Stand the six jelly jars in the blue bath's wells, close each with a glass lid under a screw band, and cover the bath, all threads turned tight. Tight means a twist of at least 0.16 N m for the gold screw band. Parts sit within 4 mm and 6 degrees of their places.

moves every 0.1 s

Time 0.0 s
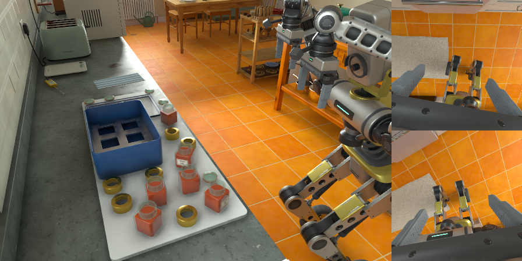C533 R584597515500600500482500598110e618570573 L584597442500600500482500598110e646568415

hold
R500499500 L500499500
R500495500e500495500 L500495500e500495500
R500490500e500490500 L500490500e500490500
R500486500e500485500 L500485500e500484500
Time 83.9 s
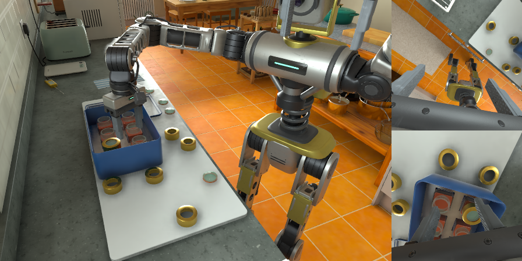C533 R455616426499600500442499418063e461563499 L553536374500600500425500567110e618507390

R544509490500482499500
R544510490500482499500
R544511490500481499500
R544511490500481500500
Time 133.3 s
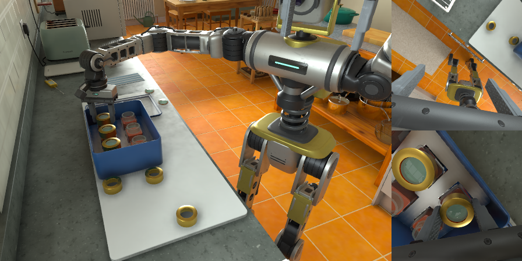C533 R420632469499600500401499510053e465577526 L553536374500600500425500567110e618507390

hold
hold
R500501502500514501500
R500501502500525500500
R500500500500520500500
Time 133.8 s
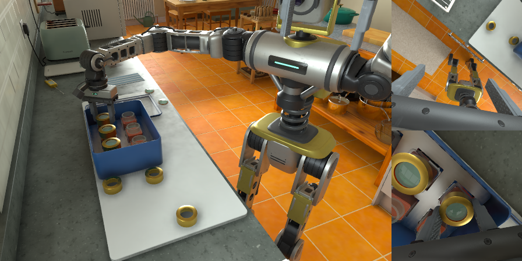C533 R420632470500600500404500527052e466577526 L553536374500600500425500567110e618507390

R499500499
hold
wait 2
R500500500500500500500
hold
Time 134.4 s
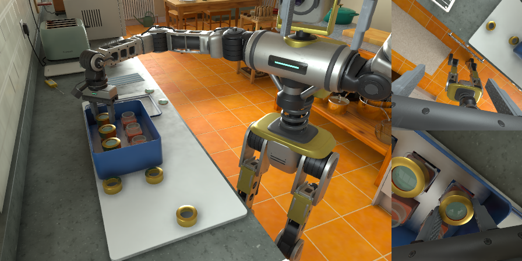C533 R420632470500600500405500531052e466577526 L553536374500600500425500567110e618507390

hold
hold
R500500499500500500511
hold
hold
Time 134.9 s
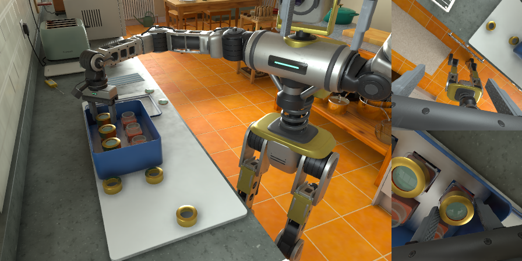C533 R420632470500600500405500531063e466577526 L553536374500600500425500567110e618507390

hold
R499496501500501500500
R499486501500503501500
R497474505500500501500
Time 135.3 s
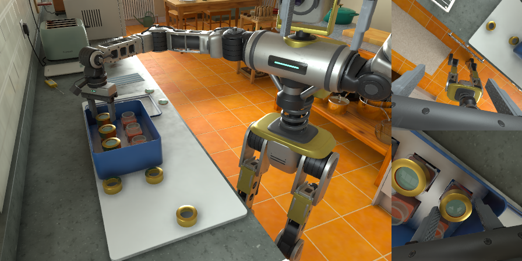C533 R420629471499600500406499533063e466577526 L553536374500600500425500567110e618507390

R496464515500493500500
R494462528500486500500
R491469539500482500500
R489479547500481500500
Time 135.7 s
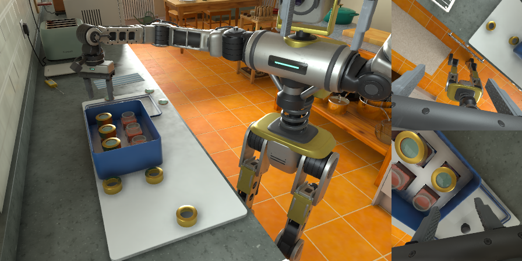C533 R416614483499600500401499513063e468574531 L553536374500600500425500567110e618507390

R488489551500481500500
R489496552500480500500
R489501553500480500500
R488504553501480500500
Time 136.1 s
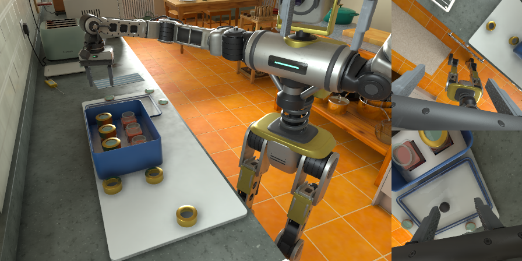C533 R412613506499600499401499485063e473573540 L553536374500600500425500567110e618507390

R488507552501480500500
R488510551500480500500
R488514551500480500500
R489518549501480500500
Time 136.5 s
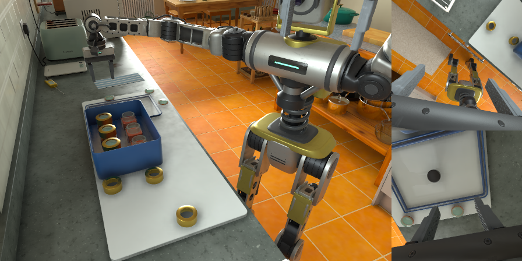C533 R407617525500600499408499460063e476573544 L553536374500600500425500567110e618507390

R490523546501480500500
R491529542501480501500
R492535533500480501500
R494536523500481500500
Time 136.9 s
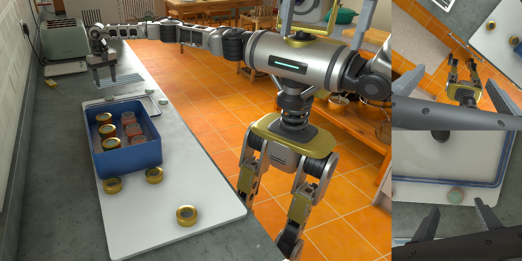C533 R403629542500600499423499436063e476574544 L553536374500600500425500567110e618507390

R496531512500484500500
R499522506501488501500
R500511502
hold
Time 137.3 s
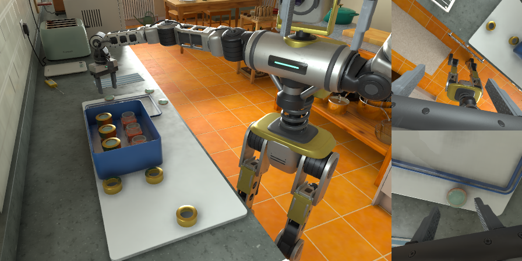C533 R402639546499600500436499423063e474575542 L553536374500600500425500567110e618507390

hold
R500510499500500499491
R500520499
R500521499
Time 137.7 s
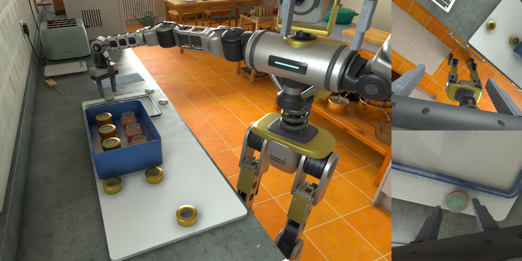C533 R402643546500600500436500423054e473577540 L553536374500600500425500567110e618507390

R500515500
R500510500
R500506500
R500503500
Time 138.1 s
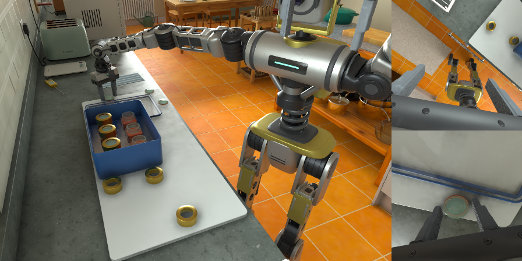C533 R402648546500600500436500423054e473578539 L553536374500600500425500567110e618507390

hold
hold
hold
R500500500500500500460
R500500500500500500460
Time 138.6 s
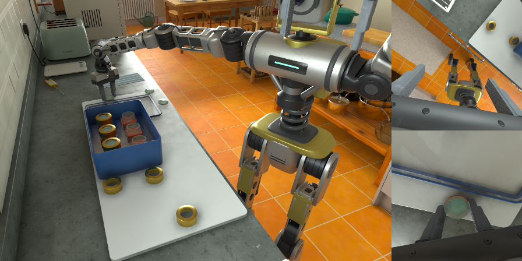C533 R402648546500600500436500423043e473578539 L553536374500600500425500567110e618507390

R500500500500500500460
R500500500500500500490
R500494499500500500490
R501484499500500500490
R503473494500497500500
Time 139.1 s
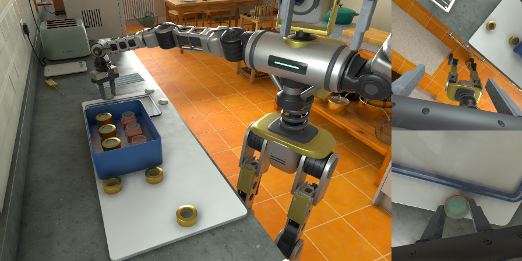C533 R402645545500600500436500423042e473577540 L553536374500600500425500567110e618507390

R507463487500491500500
R511460478500486500500
R515464471499483500500
R517472465499482500500
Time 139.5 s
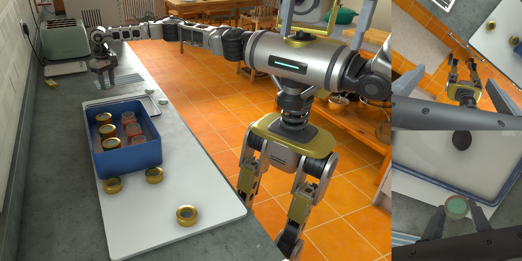C533 R407630537499600500451500413042e478573547 L553536374500600500425500567110e618507390

R519478461500482499500
R521483458500481499500e504501505
R521487456500481500500e502502504
R521491456499482500500e500501501
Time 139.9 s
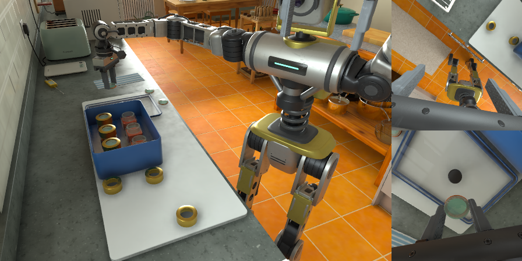C533 R415622520499600500476500403042e481572550 L553536374500600500425500567110e618508390

R522493455499482499500e497500498
R522495455500482499500e495501494
R522496455500481499500e492502492
R522496455500481500500
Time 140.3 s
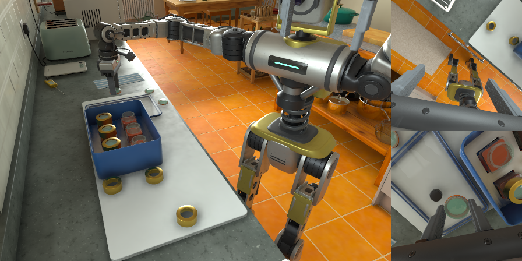C533 R423619503500600500499500400042e479573548 L553536374500600500425500567110e618507390

R522495455499482500500
R522495455499482500500
R522495456500482499500
R522495456500482499500
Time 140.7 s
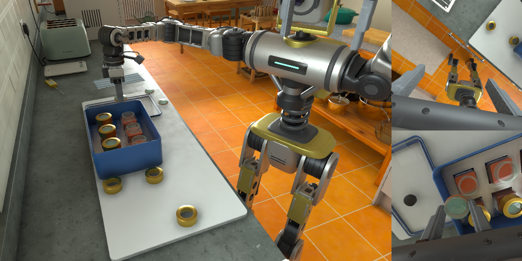C533 R434617482500600500530500405042e474574541 L553536374500600500425500567110e618507390

R522495455500481500500
R522496455500481500500e483501473
R521497455500482500500e483500471
R521499455499482500500e485499469
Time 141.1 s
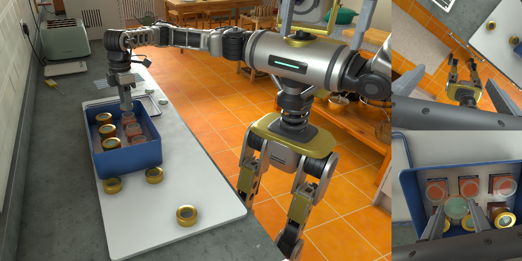C533 R444616463500600500555500416042e467574530 L553536374500600500425500567110e618507390

R522501456499482500500
R522504457500482500500
R520508459500482500500
R516512467500483500500
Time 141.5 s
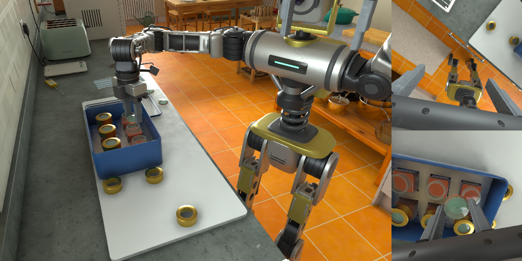C533 R453617444500600500575500434042e462575515 L553536374500600500425500567110e618507390

R510516479500486500500
R505514490500491499500
R501507497499496499500
R500501500499499500500
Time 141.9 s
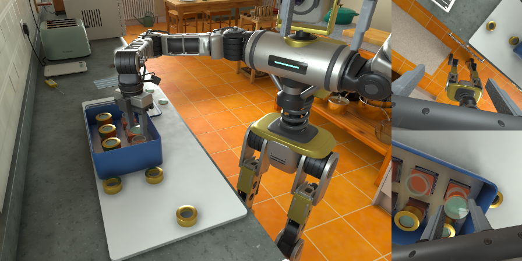C533 R456622439501600500584500445042e461577510 L553536374500600500425500567110e618507390

hold
hold
R500500500
R500501500
R500509500
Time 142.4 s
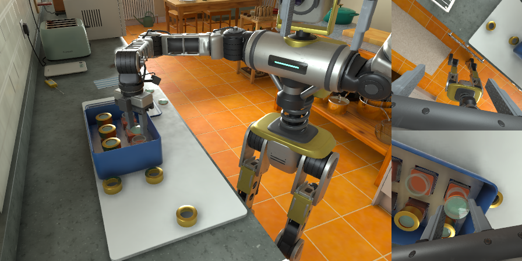C533 R456622439500600500584499445042e461577510 L553536374500600500425500567110e618507390

R500517500
R500517500
R499511500
R500507500
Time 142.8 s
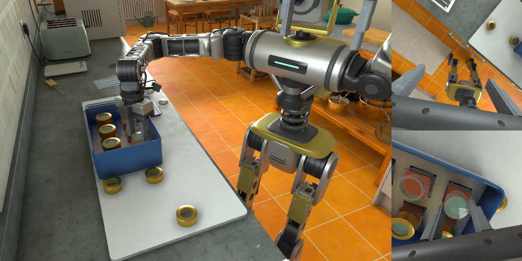C533 R456628439500600500584499445042e461579511 L553536374500600500425500567110e618507390

R500506500
hold
hold
hold
R500501500501500500521
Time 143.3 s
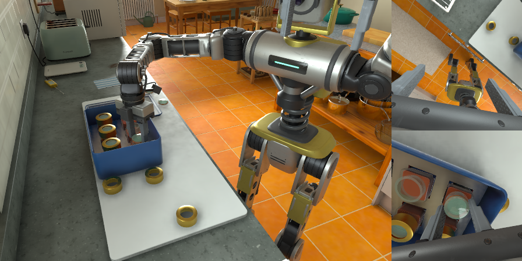C533 R456630439500600500584500445042e461580511 L553536374500600500425500567110e618507390

hold
R500501500500500500500
hold
R500494500
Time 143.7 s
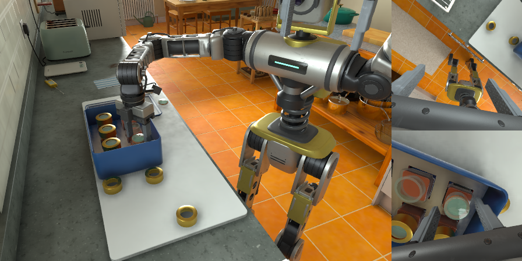C533 R456630439500600500584500445063e461580510 L553536374500600500425500567110e618507390

R501485499
R504476493500496500500
R509469485500490500500
R514471476500485500500
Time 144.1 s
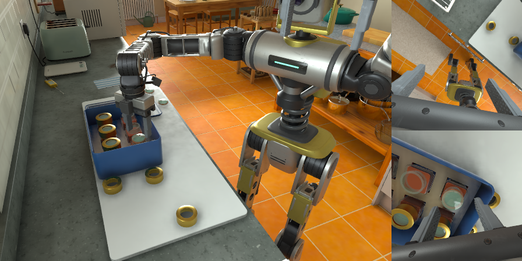C533 R457621436500600500587500451063e460577507 L553536374500600500425500567110e618507390

R520481468500482500500e497491467
R523494463500481500500e499495462
R524503462500480500500e501499462
R523510462500480500500
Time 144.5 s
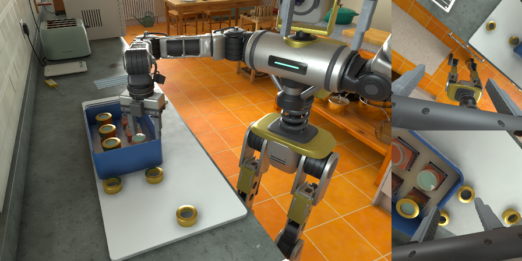C533 R466617421500600500597500477063e460575492 L553536374500600500425500567110e618507390

R523514463500481500500
R523517463500481500500
R523518463499480500500
R523518464500480500500
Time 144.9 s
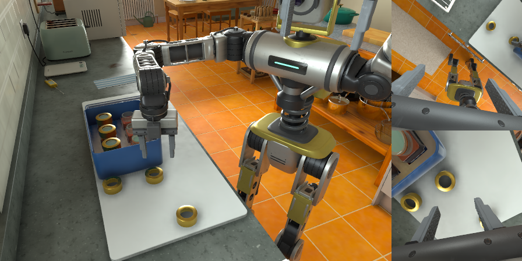C533 R476624405500600500600500506063e463578475 L553536374500600500425500567110e618507390

R522518464500481500500
R522519464499481500500
R522519465499480500500
R522518465500480500500
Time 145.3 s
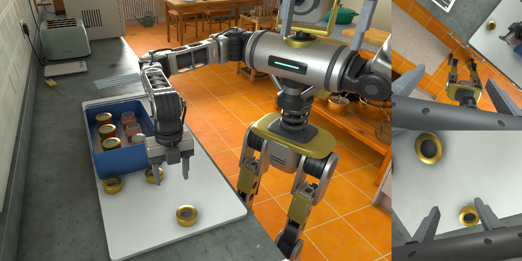C533 R485631392500600500595500530063e470581460 L553536374500600500425500567110e618507390

R521517466500481500500
R518515471499483500500
R513511478499485500500
R508507487499490500500
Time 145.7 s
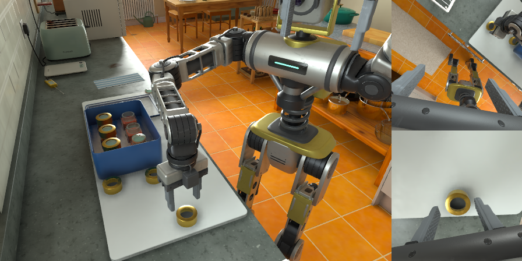C533 R494638378500600500582500557063e479583448 L553536374500600500425500567110e618507390

R504503494
R501501498500499500500
hold
hold
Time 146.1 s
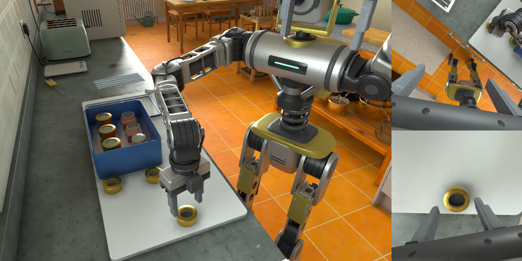C533 R495639376500600500580500560063e481583447 L553536374500600500425500567110e618507390

R499511501
R499521501
R500523501
R501517500
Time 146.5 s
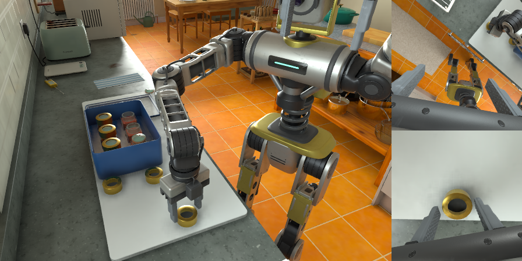C533 R494644376500600500580500560063e481586447 L553536374500600500425500567110e618507390

R500510500
R500506500
R500503500
hold
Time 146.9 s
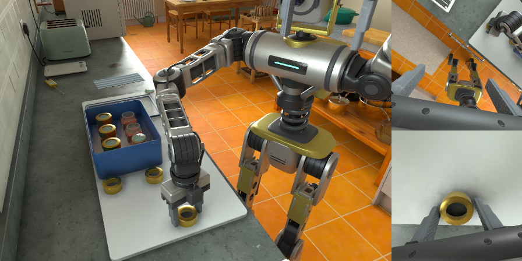C533 R495648376500600500580500560063e481588447 L553536374500600500425500567110e618507390

hold
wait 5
R499500500500500500460
R499500500500500500460
R500500500500500500460
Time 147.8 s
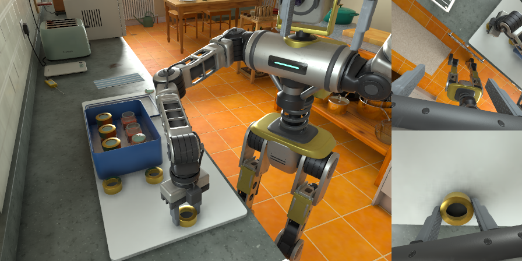C533 R494648376500600500580500560053e481588447 L553536374500600500425500567110e618507390

R500500500500500500490
R500495502500500500490
R498487504500500500490
R494478510500497500500
R488472519500491500500
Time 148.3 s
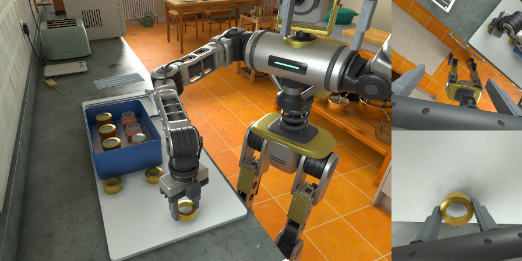C533 R493643378500600500579500561053e479586449 L553536374500600500425500567110e618507390

R483470526500486500500
R481473531500483500500
R480477533500482500500
R479479535501482499500
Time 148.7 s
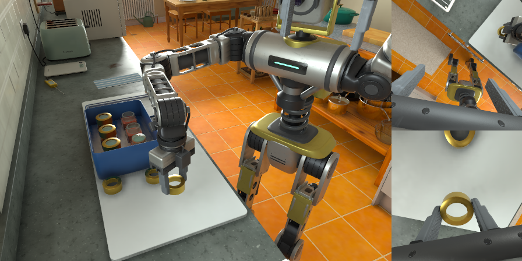C533 R485632391499600499563501578053e469580462 L553536374500600500425500567110e618507390

R478481535501482499500
R478483536501482500500
R477484536500482500500
R477485537500482500500
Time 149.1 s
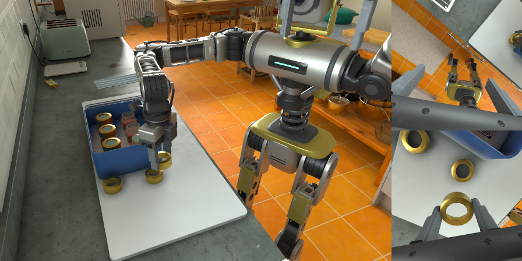C533 R476624406500600500540500592053e463577477 L553536374500600500425500567110e618507390

R477486537500482500500
R477487537501482500500
R477488537501482500500
R477489537500482500500
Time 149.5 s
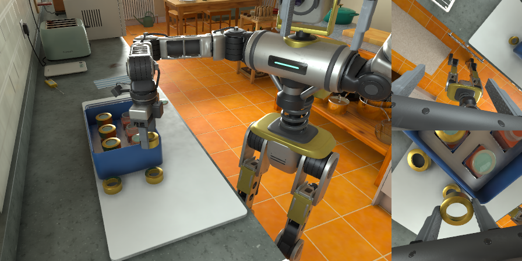C533 R466619422500600500514500599053e460575493 L553536374500600500425500567110e618507390

R477493537500482500500
R478498536501482500500
R482504529501483500500
R488510519500486500500
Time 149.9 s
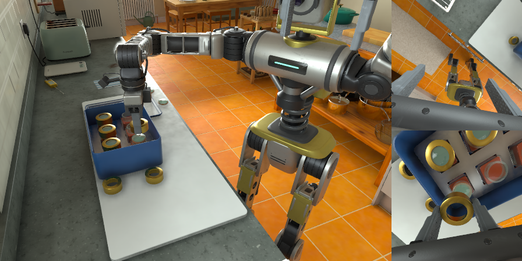C533 R457617436500600500488500599053e460575508 L553536374500600500425500567110e618507390

R494511509500490500500
R498507503
hold
hold
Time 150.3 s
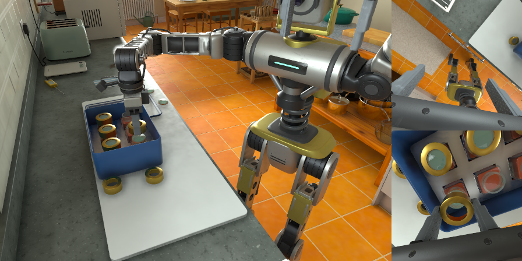C533 R455621439500600500480500598053e461576510 L553536374500600500425500567110e618507390

hold
R500510500
R500520500
R500521500
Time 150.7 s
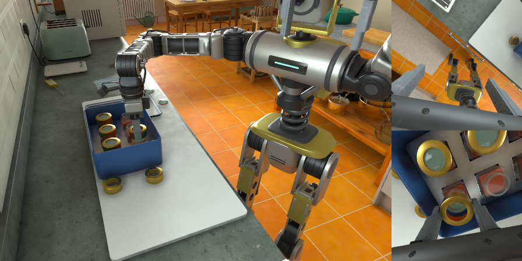C533 R455626439500600500480500598053e461577510 L553536374500600500425500567110e618507390

R500514500
R500509500
R500507500
R499504500
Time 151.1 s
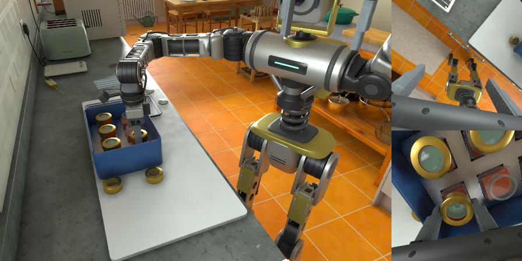C533 R455630439500600500480500598053e461579511 L553536374500600500425500567110e618507390

hold
R500500500
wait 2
R500502500
R500504500500503500500
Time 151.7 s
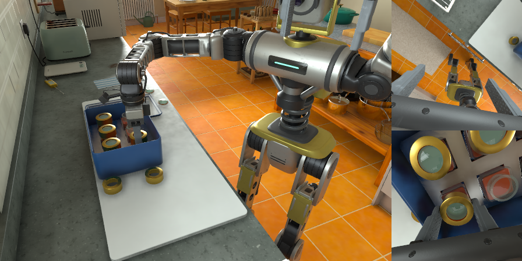C533 R455630439500600500480500598053e461579511 L553536374500600500425500567110e618507390

R500503500500521500500
R500503500500541500500e500498501
R500503500500552500500
R500503501500554500500
